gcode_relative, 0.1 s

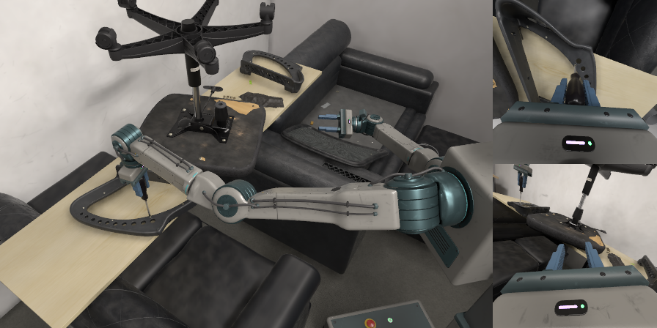R 763 158 916, 25 97 2, 86 -23 45, 40. L 489 860 968, 0 0 -100, -85 52 0, 30. Camera -366 684 1865, 70 -13 -70, -19 -98 0

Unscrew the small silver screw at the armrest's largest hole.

T2 G91 G1 X0.0 Y0.3 Z-0.4 A0.0 B0.0 C0.0 S0.5
